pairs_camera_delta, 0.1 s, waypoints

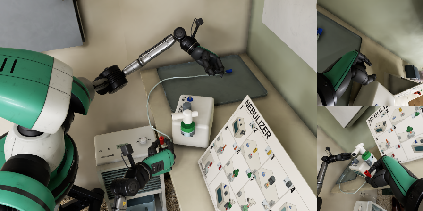R 10 118 1042, 0 -41 91, 99 -10 -4, 2, tips 15 35 124, 16 60 125, 7 45 63, -10 42 56, -22 42 51. L 222 -125 1245, 19 80 -57, -86 -14 -48, 18, tips 15 -24 124, 15 -70 125, 6 -44 74, -10 -40 66, -21 -39 60. Base. Camera 867, -7 -77 -64

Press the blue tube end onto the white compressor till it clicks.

R: position x=+37 y=+14 z=-9 rotation rx=-5.5 ry=+3.7 rz=+7.2 grip=-2 thumb thumb_x=+1 thumb_y=+13 thumb_z=-5 index index_x=+2 index_y=-13 index_z=-5 ring ring_x=+1 ring_y=-1 ring_z=+1 little little_x=+0 little_y=+0 little_z=+0 | L: position x=+30 y=-5 z=+31 rotation rx=+5.9 ry=-11.9 rz=-3.8 grip=+1 thumb thumb_x=+0 thumb_y=+1 thumb_z=+0 index index_x=+0 index_y=+0 index_z=+0 middle middle_x=+0 middle_y=+0 middle_z=+0 little little_x=+0 little_y=+0 little_z=+0 | base forward=+1 left=+0 turn_left=+0.0
